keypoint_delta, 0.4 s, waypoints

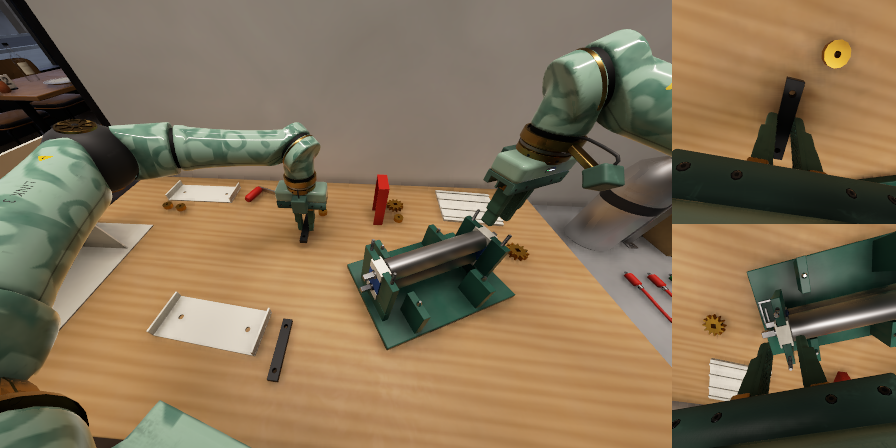R 293 274 299, 0 100 -1, -94 0 -34, 29. L -77 410 410, -1 100 0, 100 1 -7, 17. Base. Head 19 45. Camera 444, 0 70 71, 100 0 0

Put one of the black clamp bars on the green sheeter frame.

R500500500 L523425472497500502506500497 B500500500 E499500
